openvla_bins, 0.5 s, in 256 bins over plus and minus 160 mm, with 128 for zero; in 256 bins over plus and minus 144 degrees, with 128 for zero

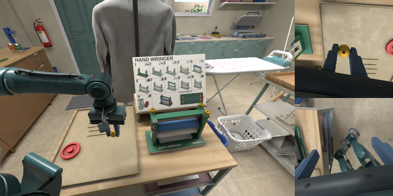R 391 120 200, 0 80 59, 42 54 -73, 110. L -131 134 451, -1 81 59, -100 -2 1, 24. Base. Head 21 36. Camera 563, 0 -80 -59

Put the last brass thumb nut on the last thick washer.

128 128 128 128 128 128 255 220 75 129 128 103 110 3 128 128 128 128 128
